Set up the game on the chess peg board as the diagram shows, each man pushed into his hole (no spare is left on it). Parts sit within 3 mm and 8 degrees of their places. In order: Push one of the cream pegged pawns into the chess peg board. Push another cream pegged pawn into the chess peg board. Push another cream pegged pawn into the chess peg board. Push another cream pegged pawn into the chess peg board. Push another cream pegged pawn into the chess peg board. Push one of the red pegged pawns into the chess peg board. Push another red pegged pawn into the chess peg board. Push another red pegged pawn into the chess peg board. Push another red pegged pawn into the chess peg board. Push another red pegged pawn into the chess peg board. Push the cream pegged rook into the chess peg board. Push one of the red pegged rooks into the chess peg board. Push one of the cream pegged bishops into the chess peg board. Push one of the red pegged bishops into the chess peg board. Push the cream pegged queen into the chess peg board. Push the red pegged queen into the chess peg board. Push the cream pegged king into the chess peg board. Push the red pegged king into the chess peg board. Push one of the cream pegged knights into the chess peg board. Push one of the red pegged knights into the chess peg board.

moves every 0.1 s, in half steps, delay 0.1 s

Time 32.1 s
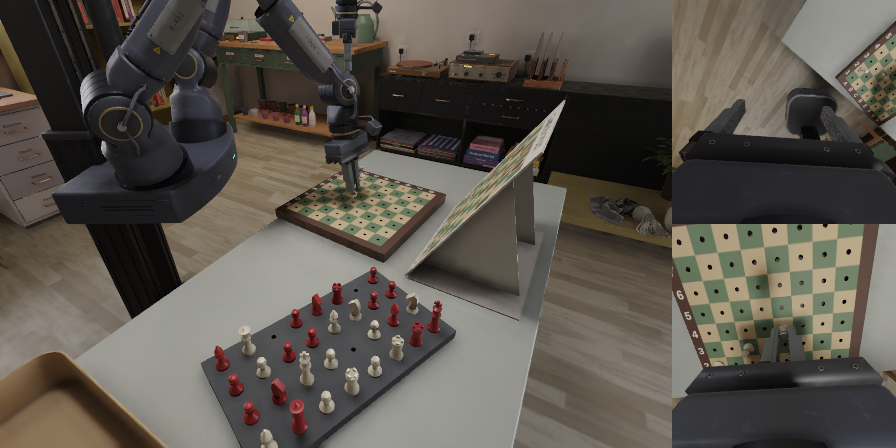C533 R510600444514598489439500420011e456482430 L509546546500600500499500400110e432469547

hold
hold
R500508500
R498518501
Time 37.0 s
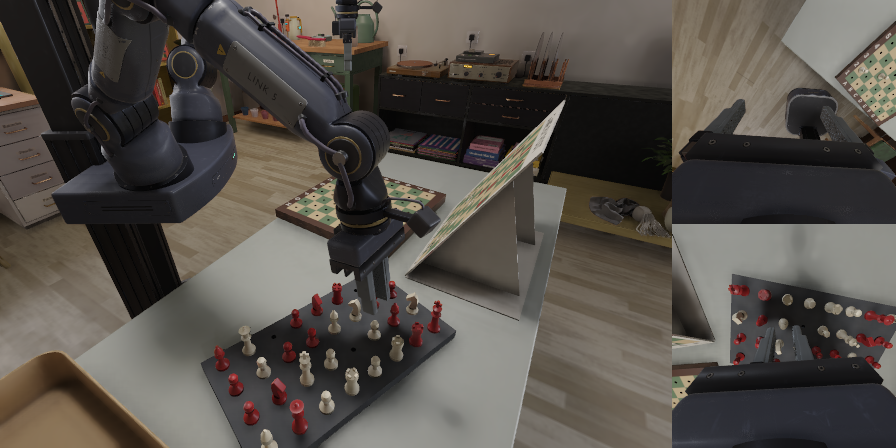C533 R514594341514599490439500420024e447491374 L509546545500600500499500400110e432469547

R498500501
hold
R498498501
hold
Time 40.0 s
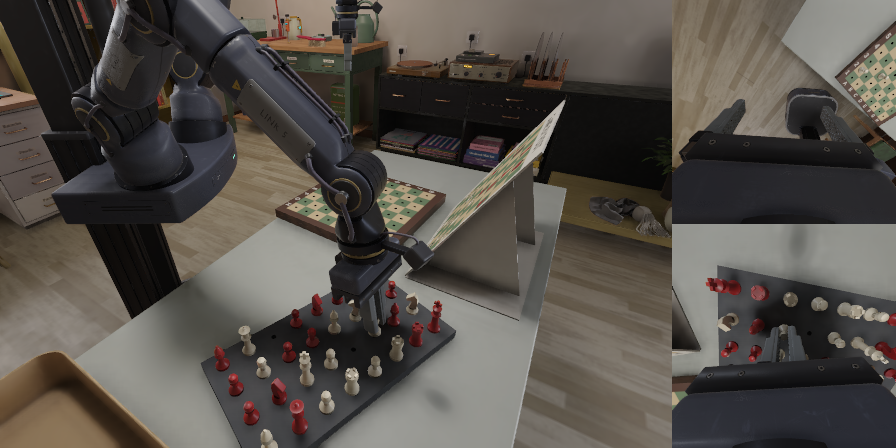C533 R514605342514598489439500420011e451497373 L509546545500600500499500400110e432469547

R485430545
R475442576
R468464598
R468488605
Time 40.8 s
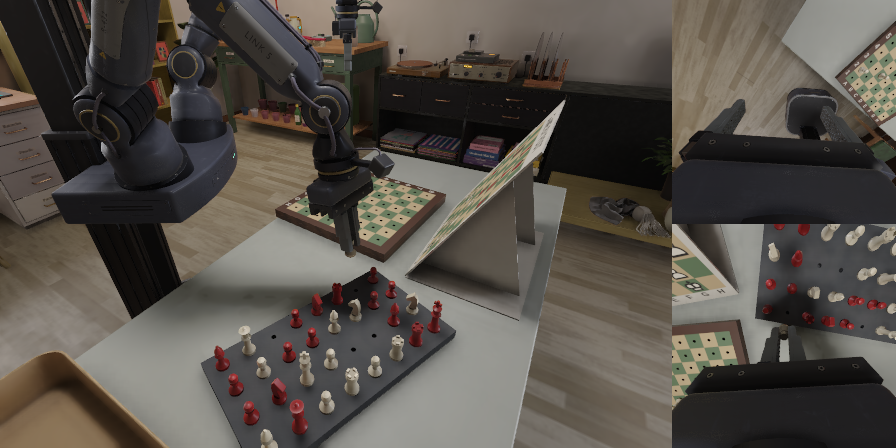C533 R504590377514598489439500420011e442475391 L509546546500600500499500400110e432469547

R467506606
R466506609
R466506609
R468506608
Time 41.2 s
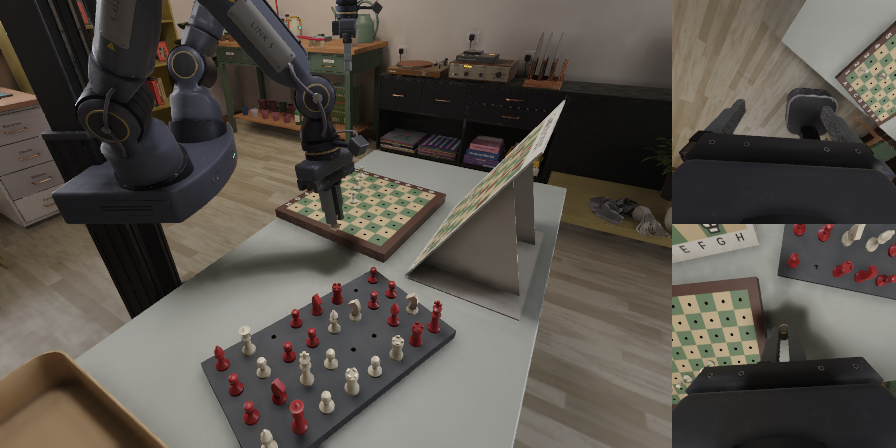C533 R498592398514598489439500420011e442472400 L509546546500600500499500400110e432469547

R467506606
R465506610
R467506606
R467508603
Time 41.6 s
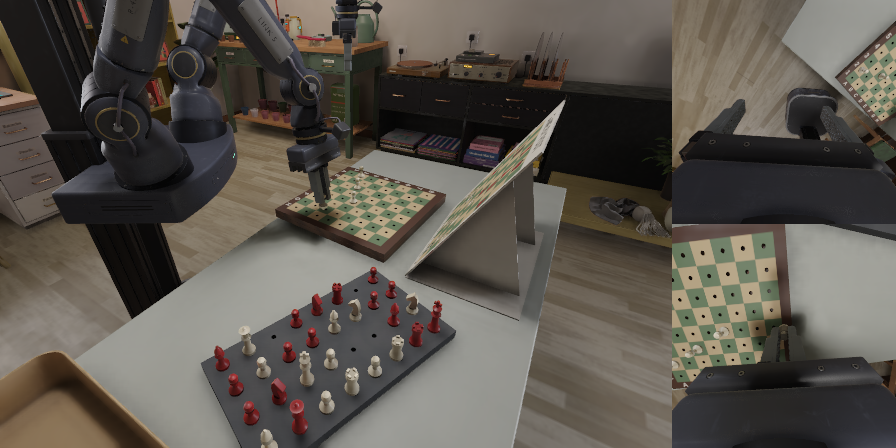C533 R491593421514598489439499420011e442470415 L509546546500600500499500400110e432469547

R474518582
R481528557
R491526528
R496518508
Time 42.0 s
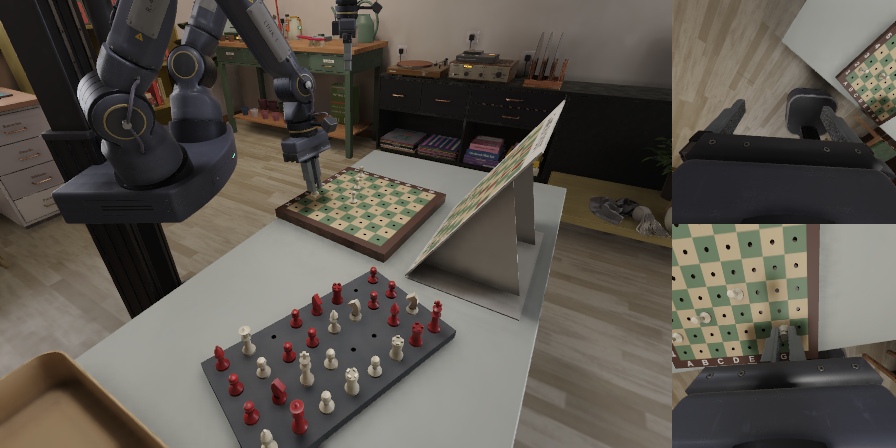C533 R486597439514598489439499421011e443471429 L509546546500600500499500400110e432469547

R498510501502500499500
hold
hold
hold
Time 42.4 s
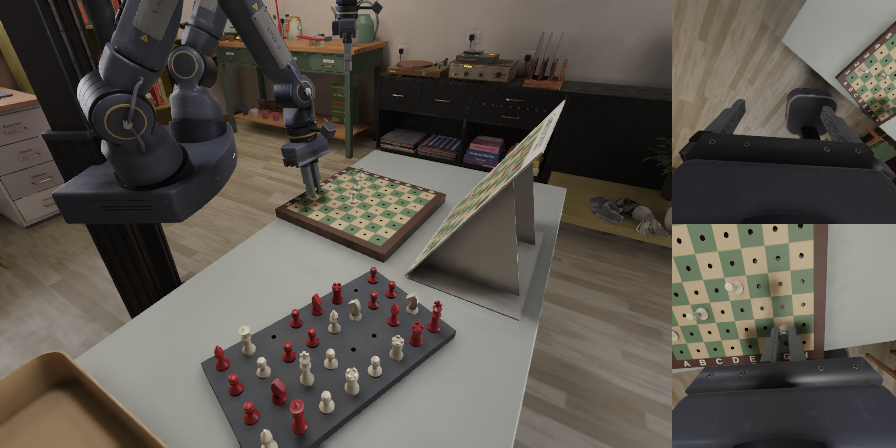C533 R486600441514598489439500420011e445473431 L509546546500600500499500400110e432469547

hold
hold
R499500496
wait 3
R497506500
R498516501
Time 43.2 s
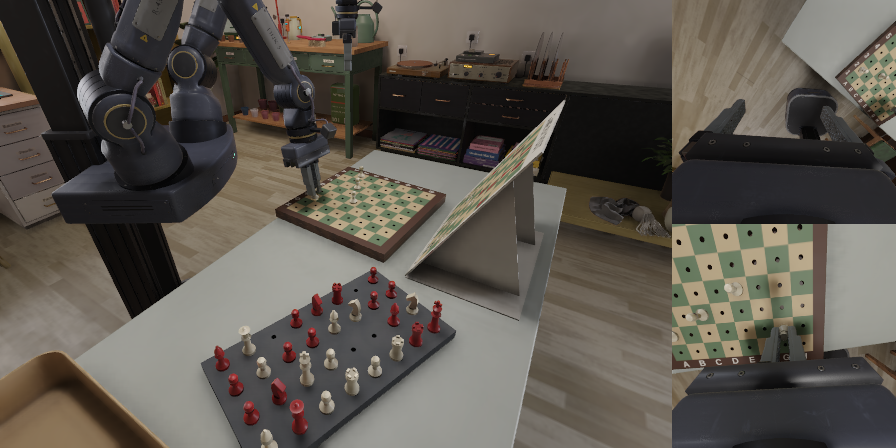C533 R486600440514598489439500420011e445473431 L509546546500600500499500400110e432469547

R498520501
R499518498
R499516498
R499516498
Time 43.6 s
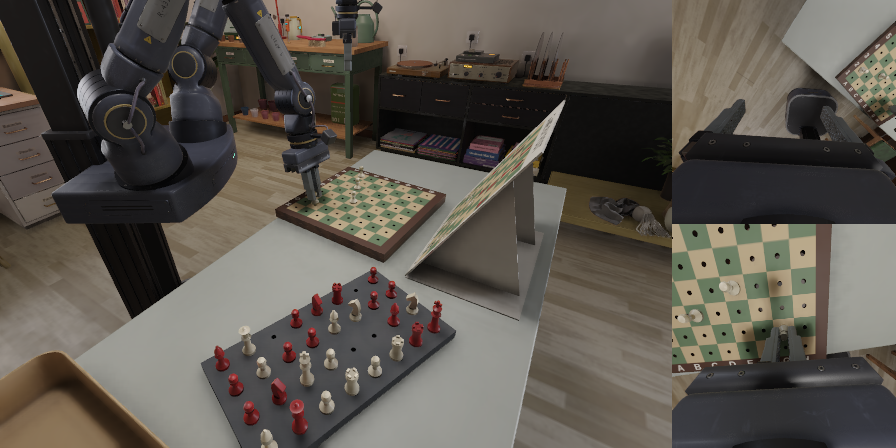C533 R486604441514598489439500420011e447475434 L509546546500600500499500400110e432469547

R499520498
R499522498
R498524497
hold
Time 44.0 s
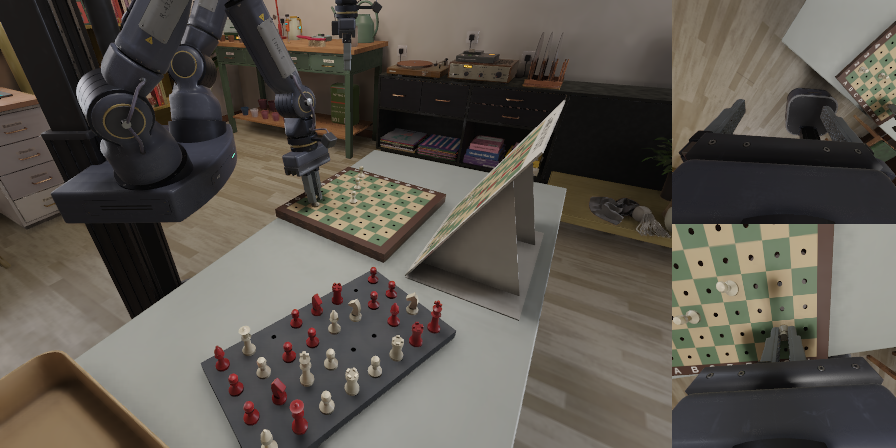C533 R486605441514598489439500420011e449476435 L508546546500600500499500400110e432469547

hold
hold
R499514498
R497504500501500502513
R497502500
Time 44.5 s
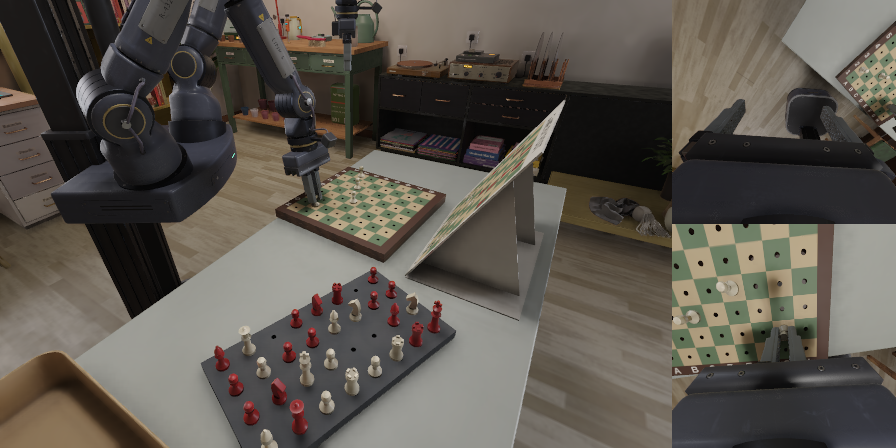C533 R486605441514598489439500420011e448476435 L508546546500600500499500400110e433469547

hold
hold
hold
hold
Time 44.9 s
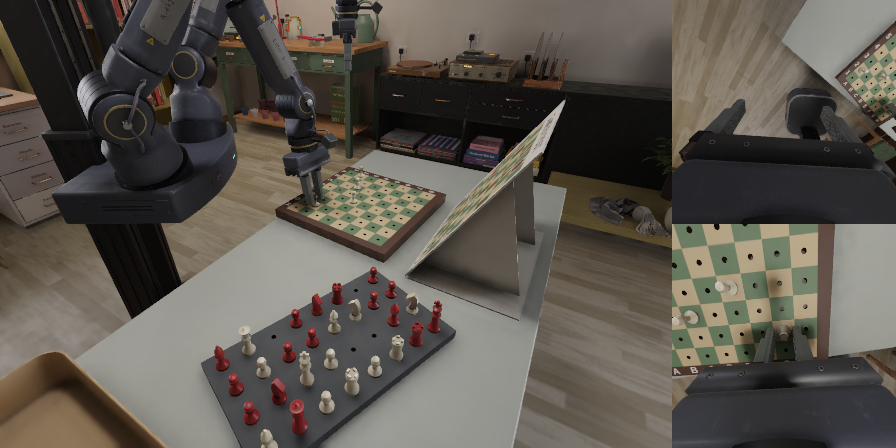C533 R486606441513599490439500420024e448476435 L509546546500600500499500400110e432469547

R499496498
R499486498e495494486
R499474498e485486479
R499454488e473474465
R501442473e466468451
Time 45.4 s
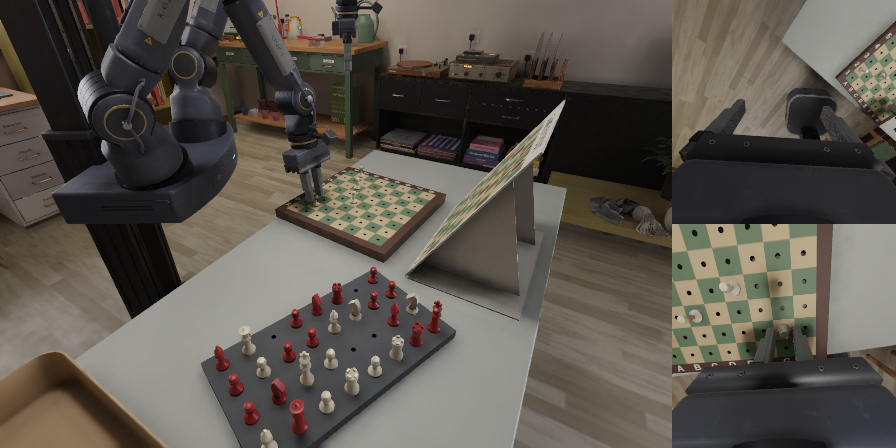C533 R486603441513599490439500420024e447475432 L509546546500600500499500400110e432469547

R503452442e473474436
R508470414e481484428
R511484400e488494430
R508492397e490498434
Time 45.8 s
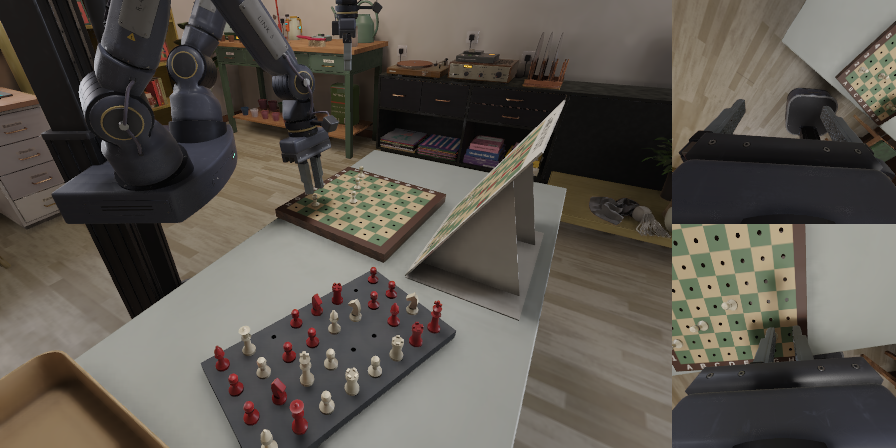C533 R487593429514599490439500420024e441469419 L509546546500600500499500400110e432469547

R509496394e491502435
R510496395499500498500e492504440
R509496394
R509496398
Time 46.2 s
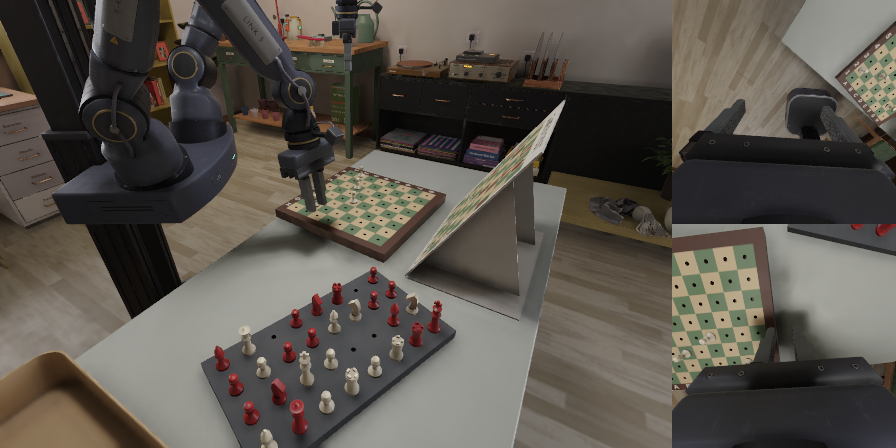C533 R490592407514599490439500420024e438469405 L509546546500600500499500400110e432469547

R509494398
R510494395
R510494395
R510496395
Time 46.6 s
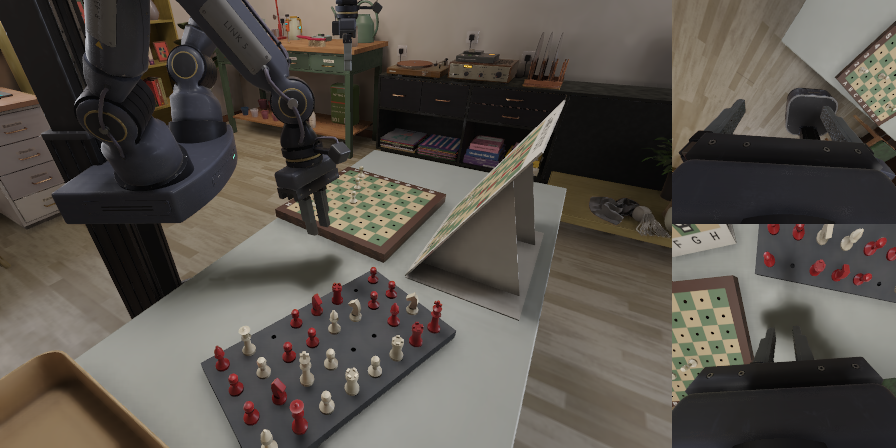C533 R492591381514598490439500420024e435472390 L509546546500600500499500400110e432469547

R508496397
R509496398
R509494398
R510494395
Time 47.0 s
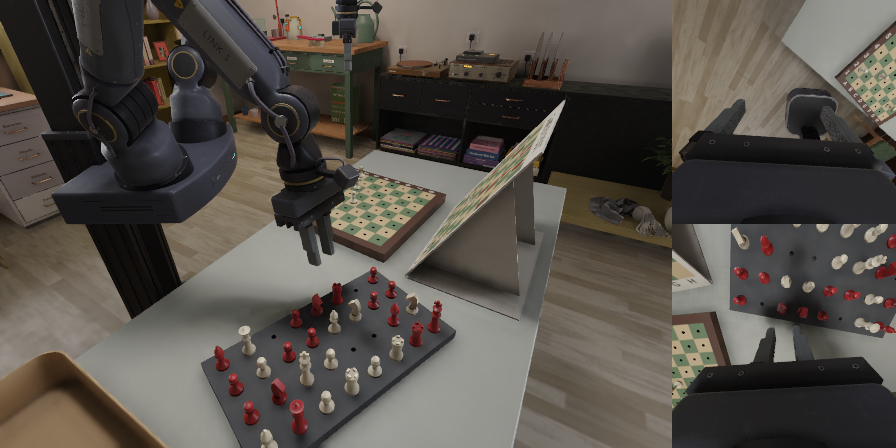C533 R494590362514599490439500420024e435475383 L509546546500600500499500400110e432469547

R510494395
R509496401
R509502411
R507510429
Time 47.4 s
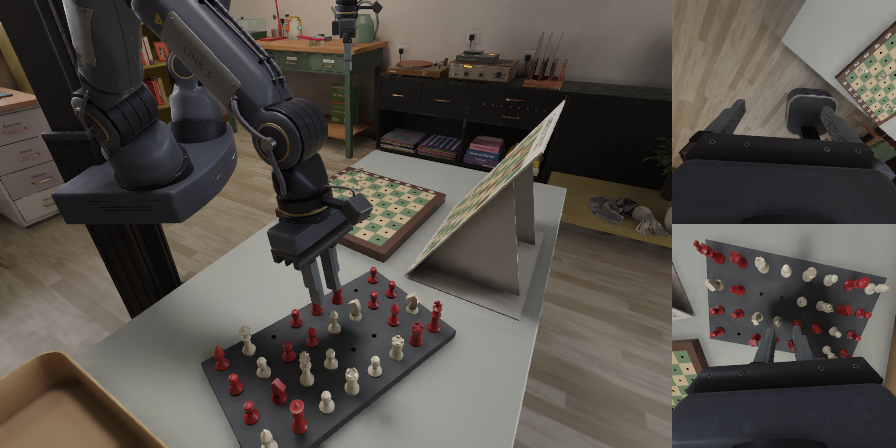C533 R497590340514599490439500420024e435481374 L509546546500600500499500400110e432469547

R503516456
R501518480
R498512497
R498504501
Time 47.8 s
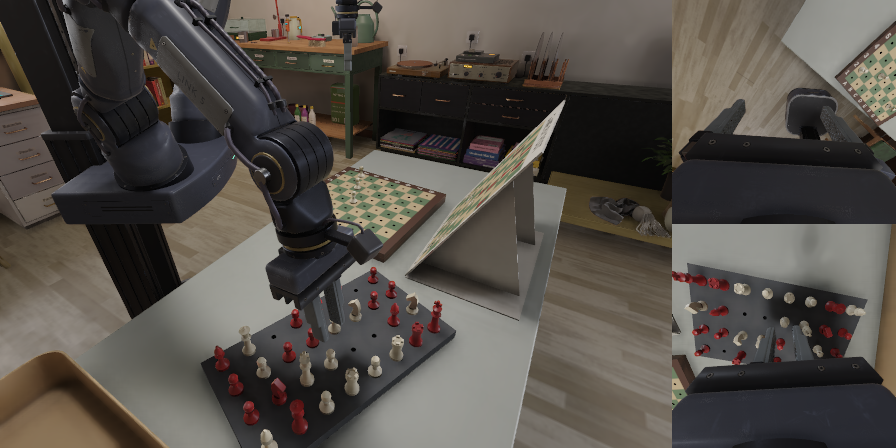C533 R498593329514599490440500420024e437487369 L509546545500600500499500400110e432469547

hold
hold
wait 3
R498498504
hold
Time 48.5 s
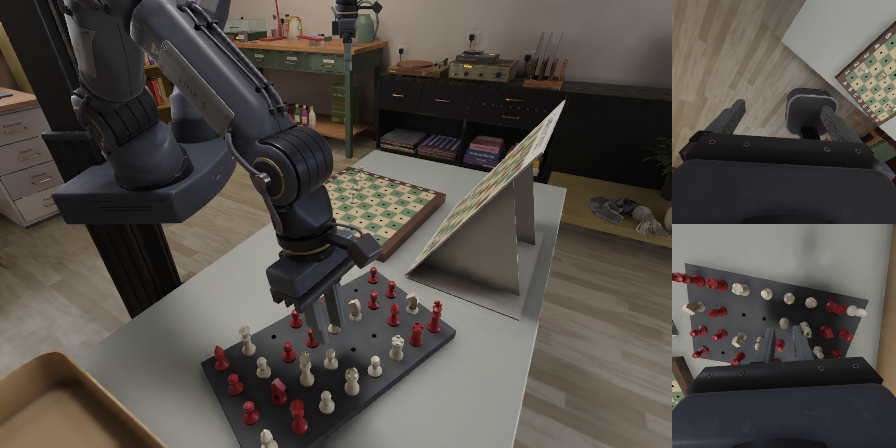C533 R498594329514598490439500420024e438487369 L509546545500600500499500400110e432469547

hold
hold
R498516501
R498536501
R498554501
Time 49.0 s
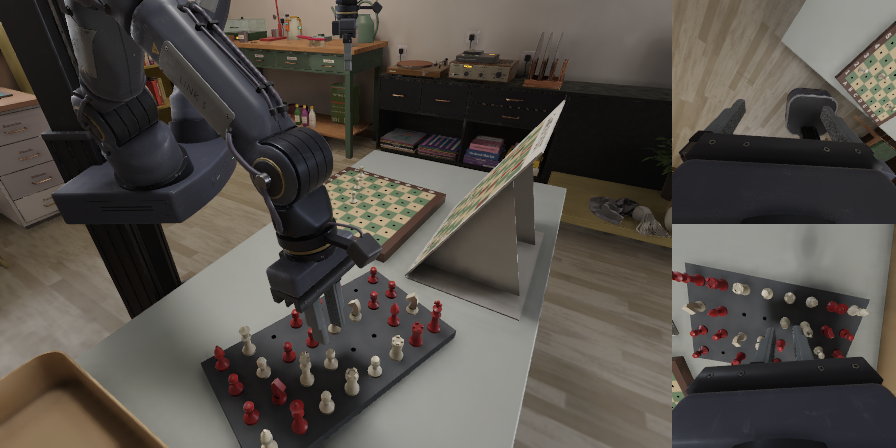C533 R498595329514598489439500420024e438488369 L509546546500600500499500400110e432469547

R500558500
R500542500
R498524501
R498510501
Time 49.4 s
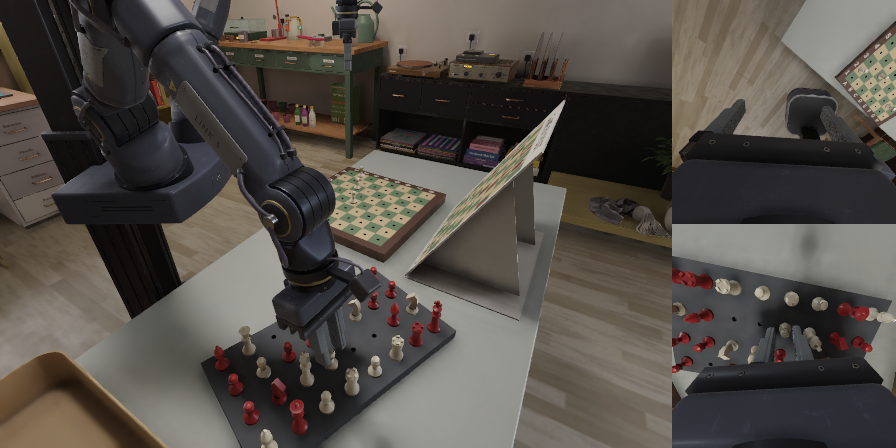C533 R498606329514599490439500420024e442494366 L509546545500600500499500400110e432469547

hold
hold
R498498501500500500476
hold
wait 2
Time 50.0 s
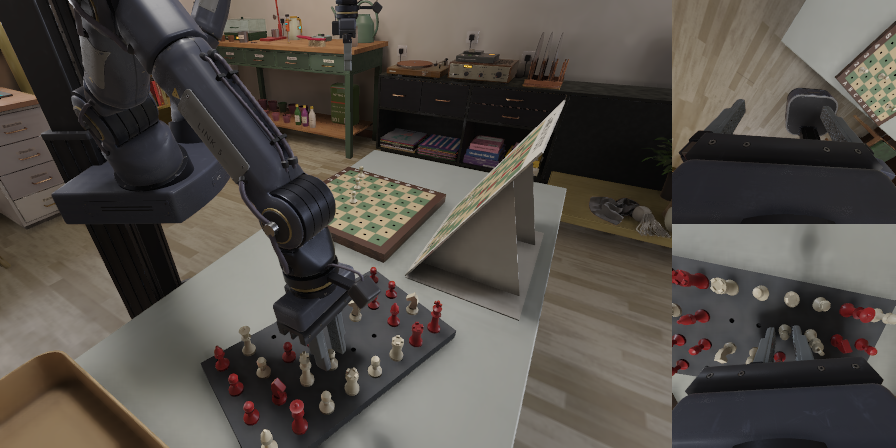C533 R498608329514598490439500420024e443495366 L509546545500600500499500400110e432469547

hold
hold
R498494501
R497484500
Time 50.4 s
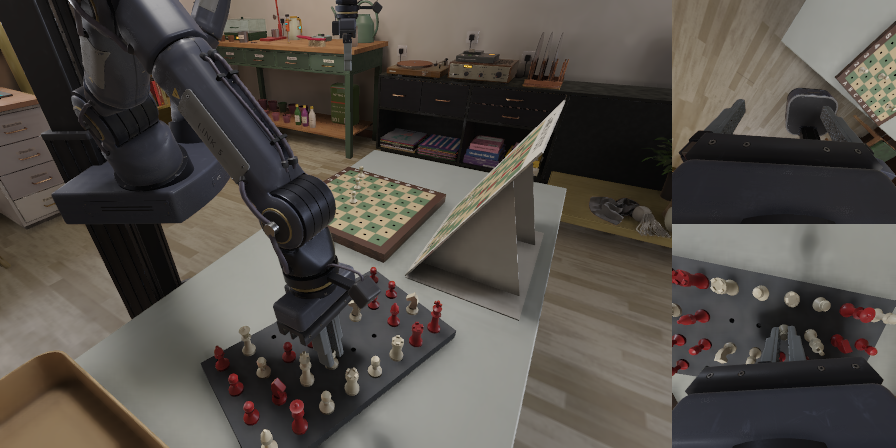C533 R498608329514599490439500420011e443495366 L509546545500600500499500400110e432469547

R498470501
R497448509
R495432521
R493428549
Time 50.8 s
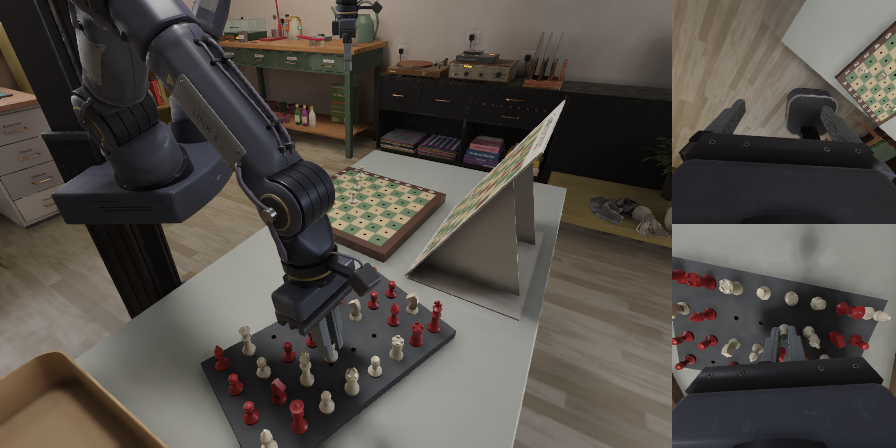C533 R498600330514598489439500421011e439488369 L509546545500600500499500400110e432469547

R491438577
R488462598e478452542
R487484607
R488500608
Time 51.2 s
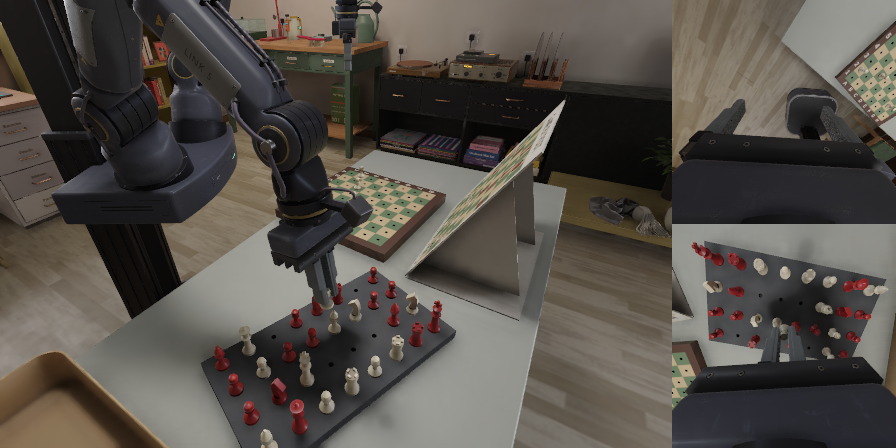C533 R496590345514598489439500420011e435480376 L509546546500600500499500400110e432469547

R488504608
R488506608
R486506610
R486506610
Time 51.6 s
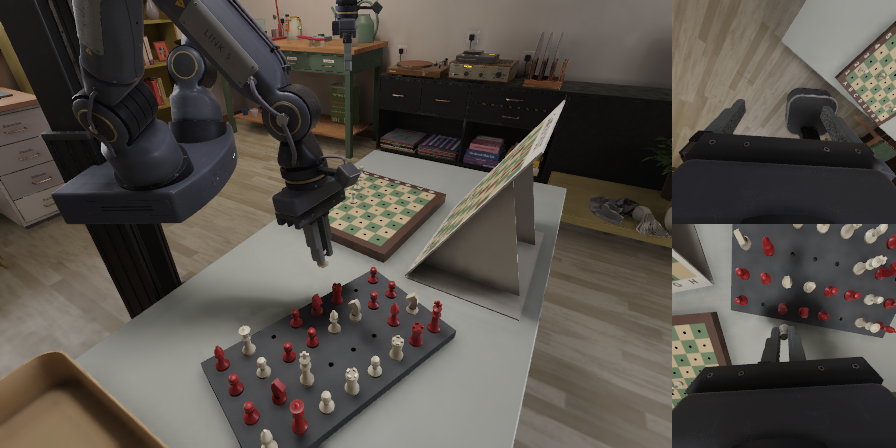C533 R494590368514598489439500420011e435474386 L509546546500600500499500400110e432469547

R486506610
R486506610
R486506610
R486506610
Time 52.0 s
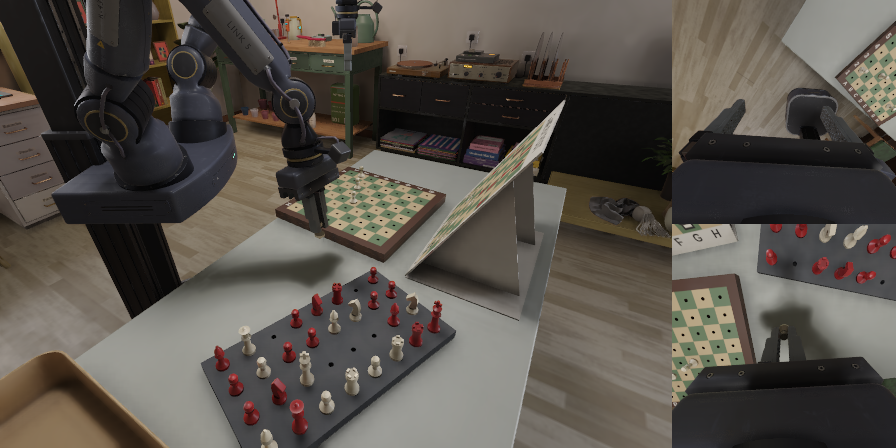C533 R491592392514598489439500420011e437471397 L509546546500600500499500400110e432469547

R488508608
R486508610
R487508607
R488518584
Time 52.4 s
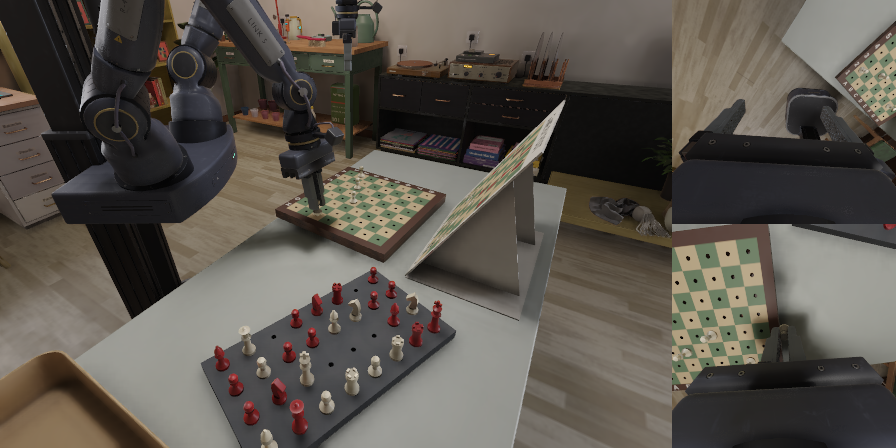C533 R489594415514598489439500420011e440469412 L509546546500600500499500400110e432469547

R491528557
R497528527
R499520508
hold
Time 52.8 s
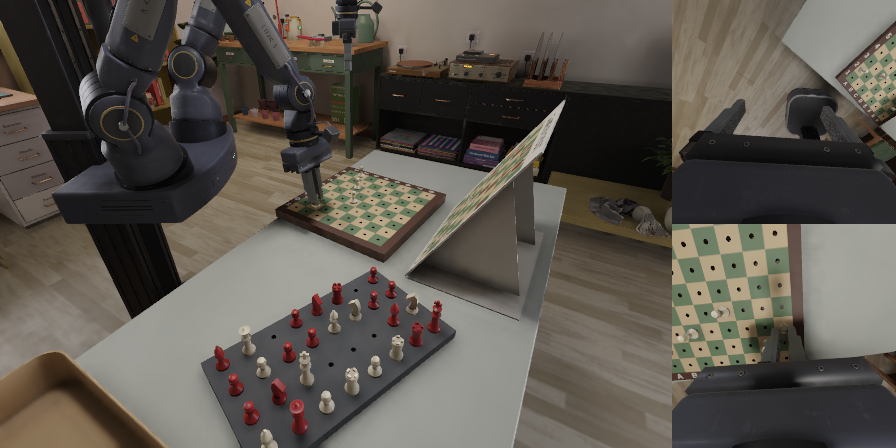C533 R488599429514598489439500420011e444472423 L509546546500600500499500400110e432469547

hold
R499500498
hold
hold
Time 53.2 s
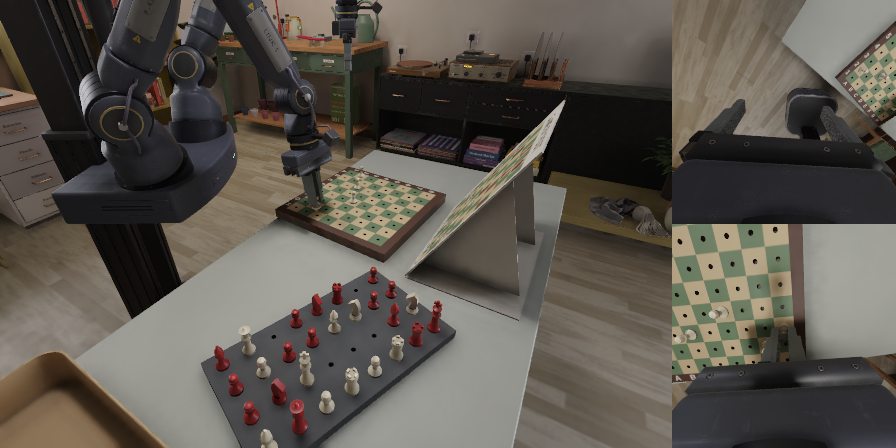C533 R488600429514598490439500420011e445472424 L509546546500600500499500400110e432469547

R497508500
R497516500
R499520498
R499518498
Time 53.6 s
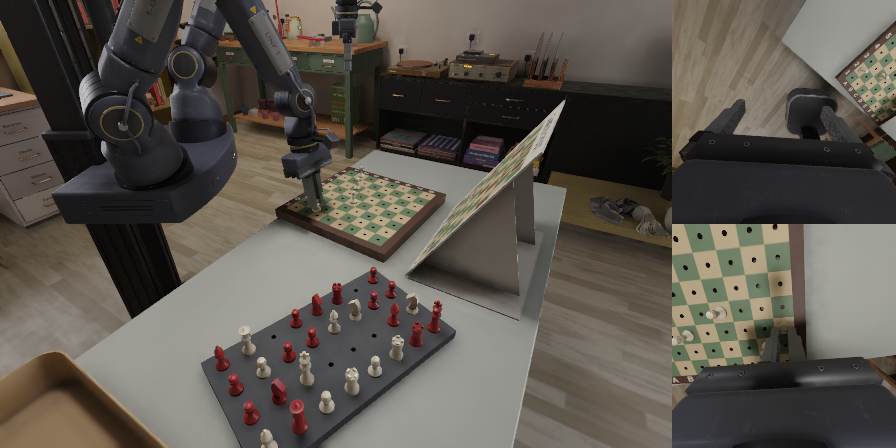C533 R487602429514598489439500420011e447474425 L509546546500600500499500400110e432469547

R499516498
R499516498
R499522498
R499524498
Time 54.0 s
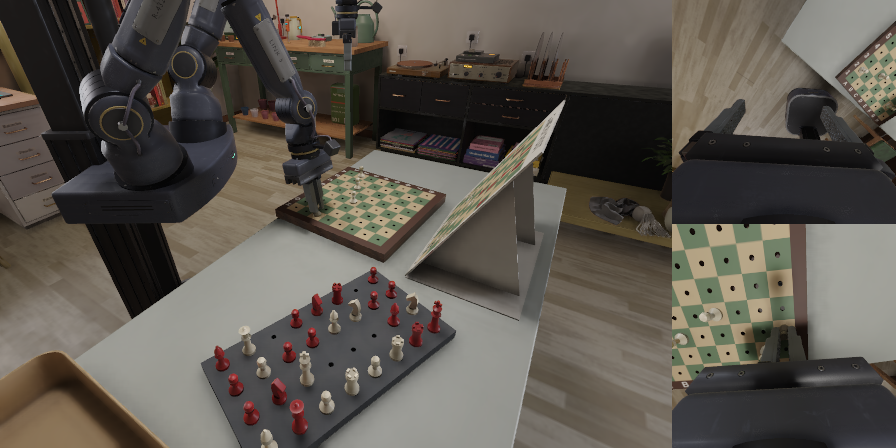C533 R488605429514598489439500420011e449476427 L509546546500600500499500400110e432469547

hold
R499526498
hold
hold
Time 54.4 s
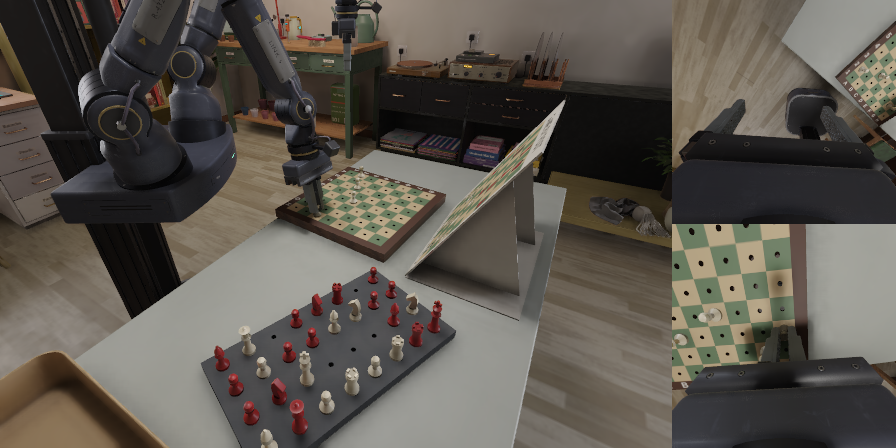C533 R488605429515598490439501420011e450476427 L508546546500600500499500400110e433469547

R499514498e512510499
R497506500498500501513e504504495
R497504500e503504498
Re504504502
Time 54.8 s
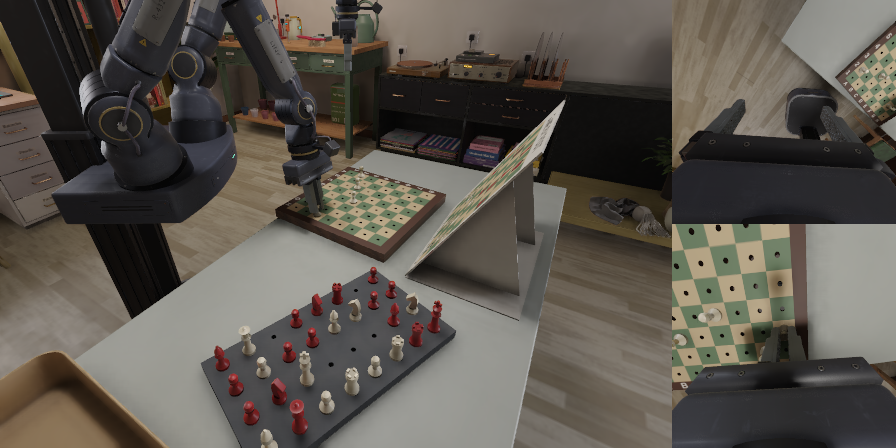C533 R488605429514598489439500420011e450476426 L509547546500600500499500400110e433469547

hold
R497496500
R497484500
R500470497
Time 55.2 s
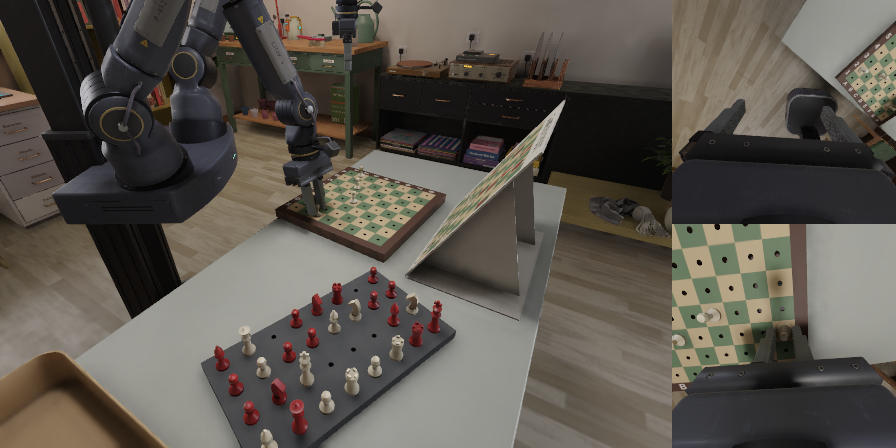C533 R488606429514598489439500420024e450476426 L509546546500600500499500400110e432469547

R507454485
R514446468
R530458438
R546474412
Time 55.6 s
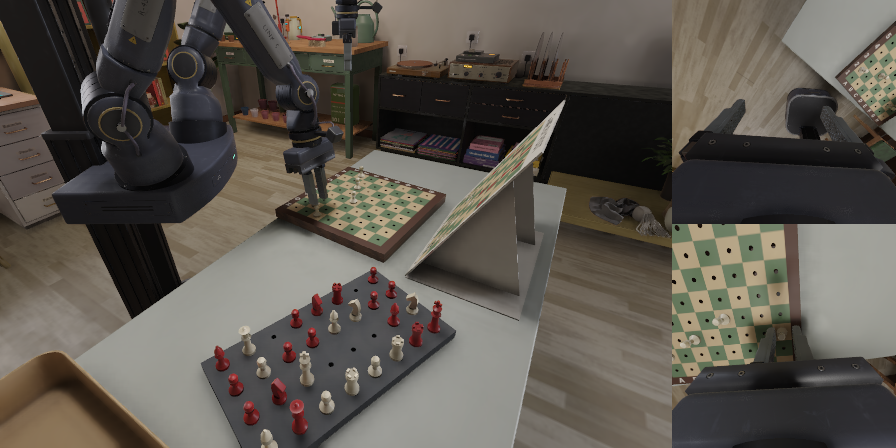C533 R490596424514598489439500420024e444472419 L509546546500600500499500400110e432469547

R552486400
R551488398
R549486400502500499500
R551486398
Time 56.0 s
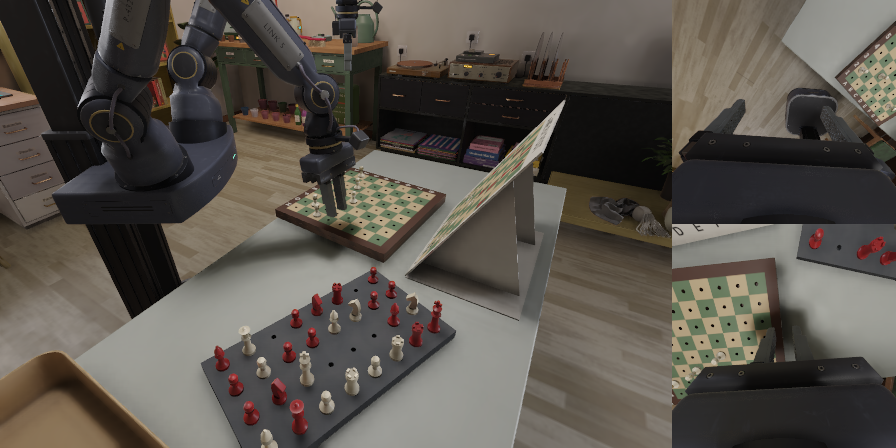C533 R501593403514598489439500420024e444473405 L509546546500600500499500400110e432469547

R551488401500500500500
R551488401
R545494415
R535502432
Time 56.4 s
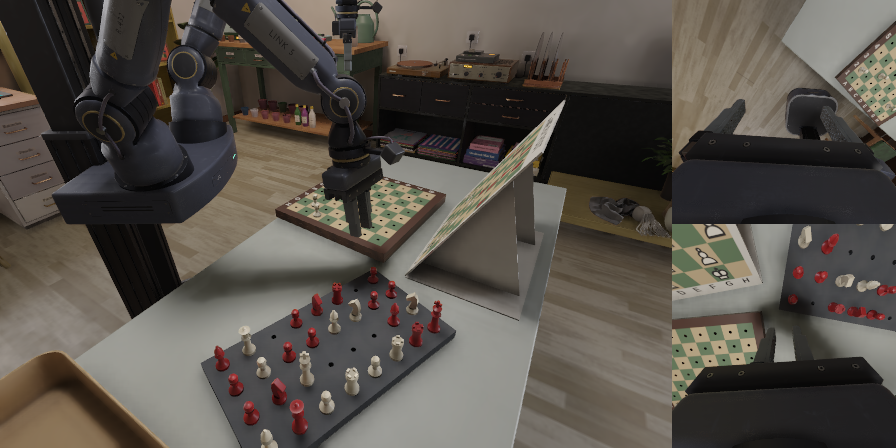C533 R513590382514599490439500421024e446479393 L509546546500600500499500400110e432469547

R520512459
R508516480
R501512494
R500506500
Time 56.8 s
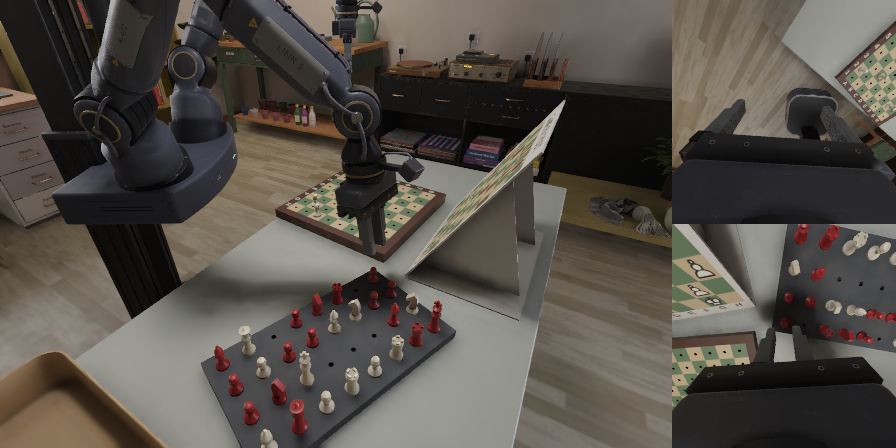C533 R517593374513599490439500420024e450484388 L509546546500600500499500400110e432469547

hold
hold
hold
R497518500
R497538500
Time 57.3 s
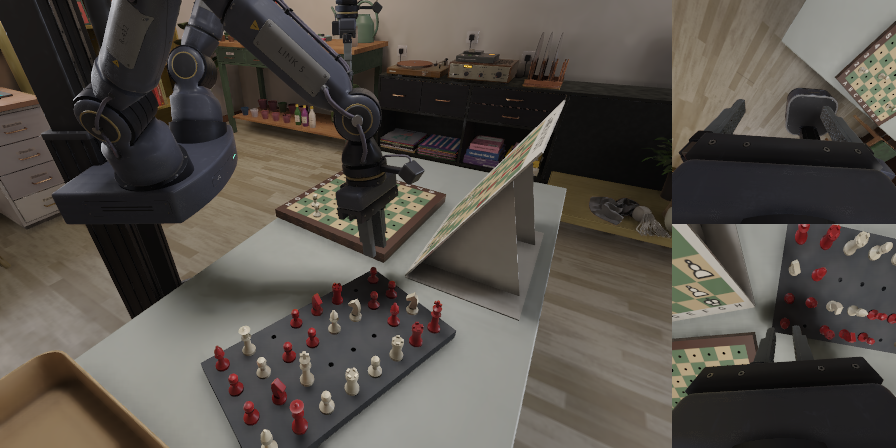C533 R517594374514599490439500421024e450484388 L509546546500600500499500400110e432469547

R497554500
R500556500
R498546501
R498526501
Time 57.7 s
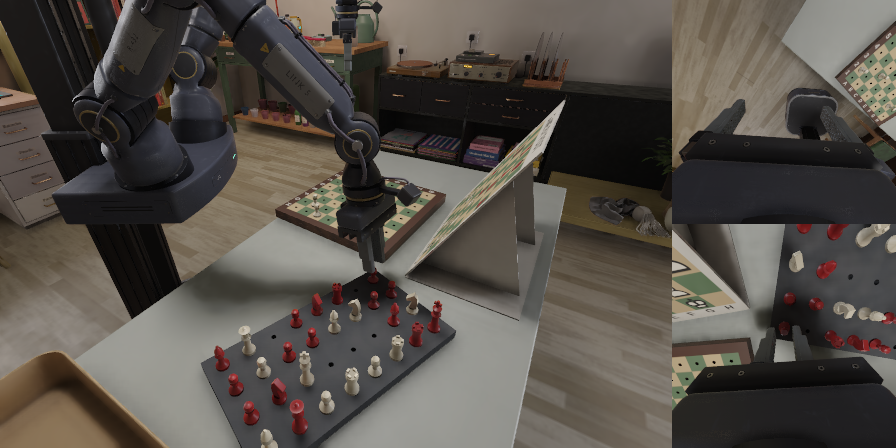C533 R517604374514599490439500420024e455489388 L509546546500600500499500400110e432469547

R497510500
hold
hold
R498498501500500500476
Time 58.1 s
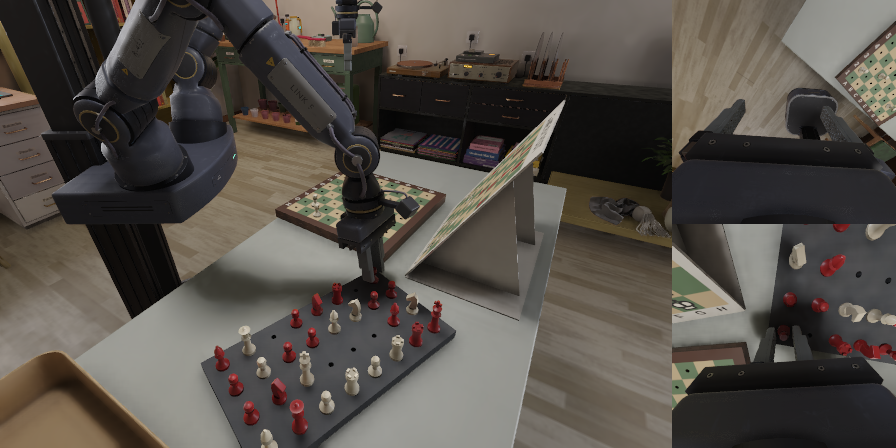C533 R517608374514599490439500421024e457491388 L509546546500600500499500400110e432469547

hold
hold
hold
hold
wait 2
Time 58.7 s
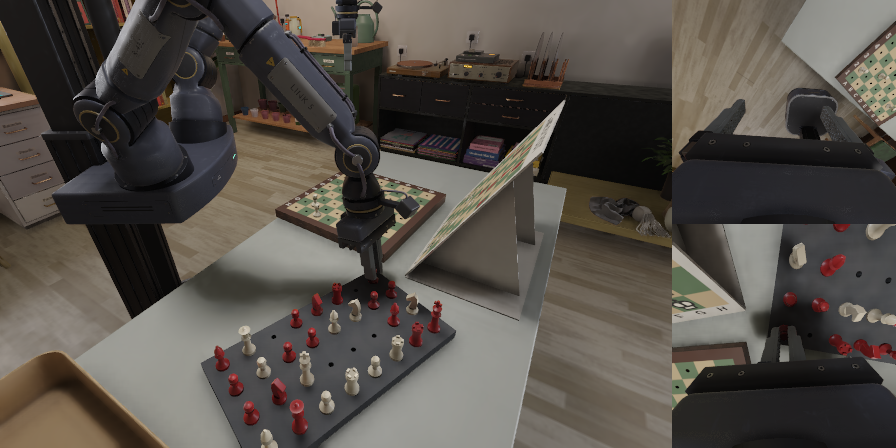C533 R517608374514599490439500421011e457491388 L509546546500600500499500400110e432469547

R498486501
R501472504
R505460521
R511458541
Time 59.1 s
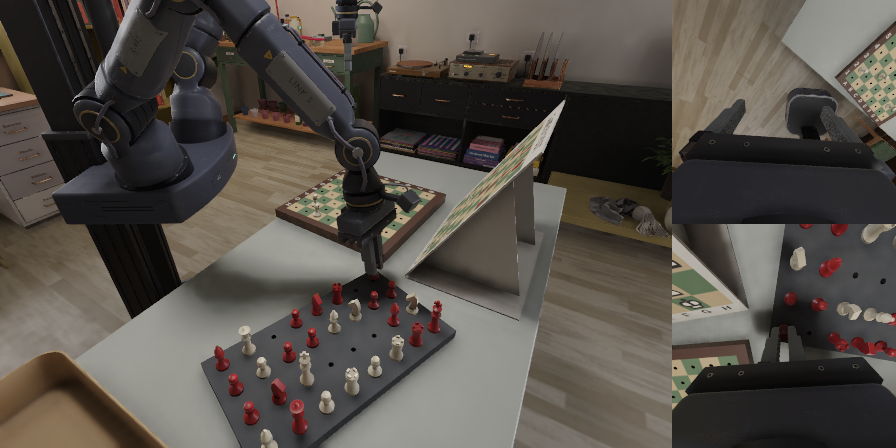C533 R517604374514599490439500421011e456490388 L509546546500600500499500400110e432469547

R519468569
R527484591
R528492600
R528492600
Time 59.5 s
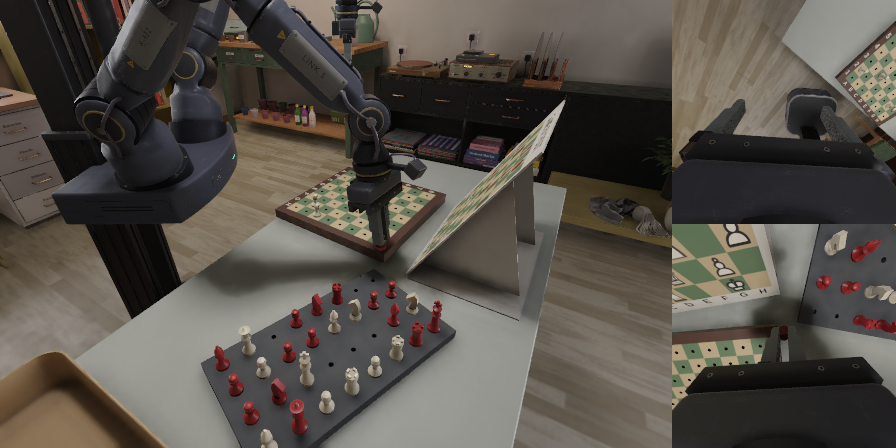C533 R522599390513599489439500421011e456487396 L509546546500600500499500400110e432469547

R531492603
R531494603e524514552
R528494600
R529492601
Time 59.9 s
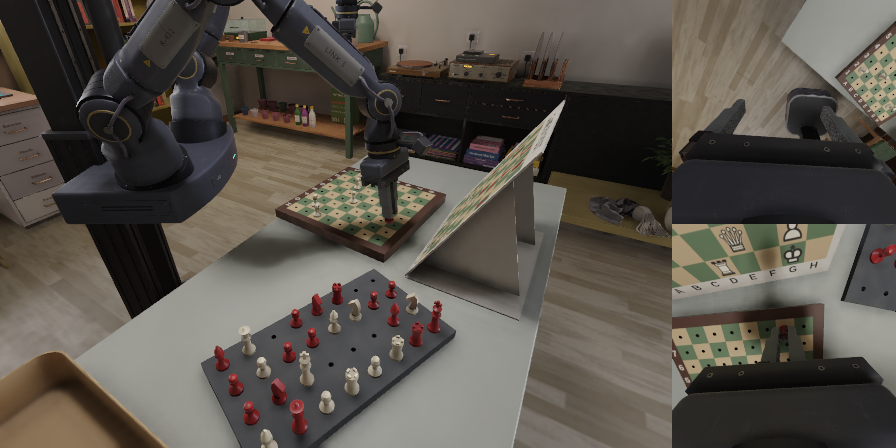C533 R529598412513599489439500421011e461488408 L509546546500600500499500400110e432469547

R529492601
R529492601
R529492601
R529492601
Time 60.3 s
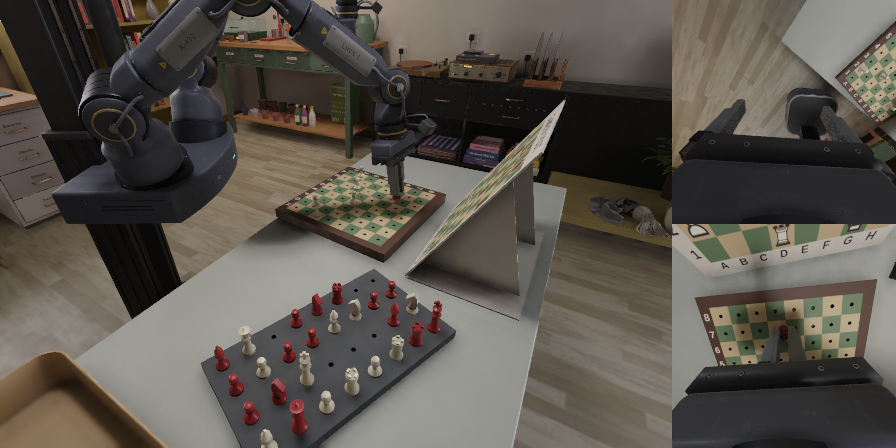C533 R537596437513599489439500421011e466494425 L509546546500600500499500400110e432469547

R530494599
R529496597
R522508577
R515520553
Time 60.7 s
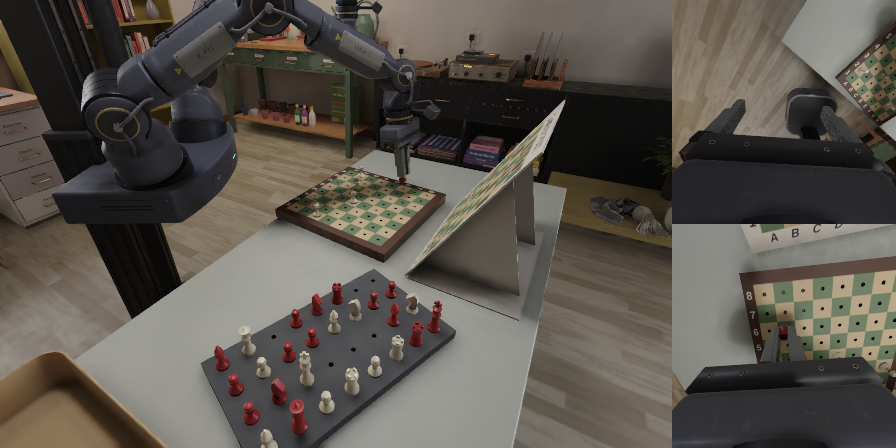C533 R542595455513599489439500421011e469500434 L509546546500600500499500400110e432469547

R507522524
R501518509
R499508498
R498502497
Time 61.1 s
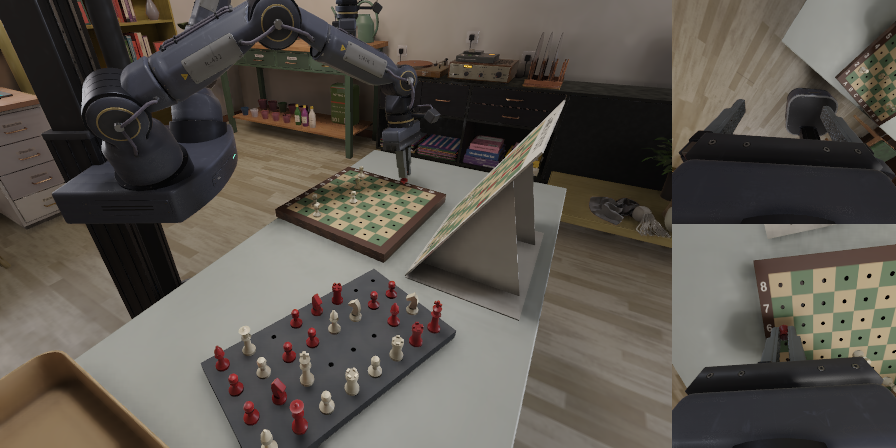C533 R544600461514599489439500421011e471507439 L509546546500600500499500400110e432469547

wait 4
R497500495
hold
hold
hold
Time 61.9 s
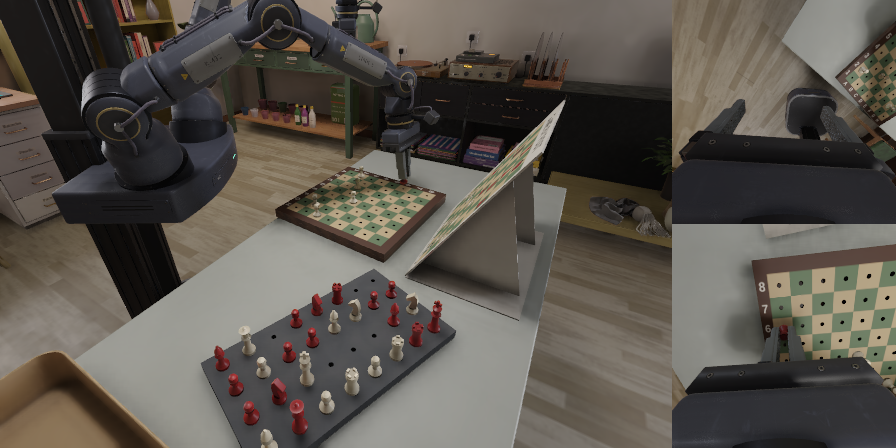C533 R544600460514599489439500421011e471507439 L509546546500600500499500400110e432469547

R500506500
R500514500
R500518500
R499516498
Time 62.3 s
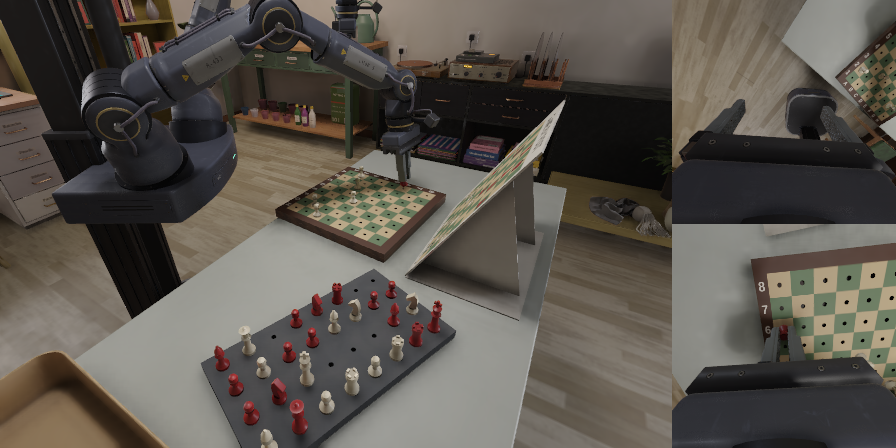C533 R544603460513599489439500421011e471508439 L509546546500600500499500400110e432469547

R499516498
R499518498
R498522497
R499526496
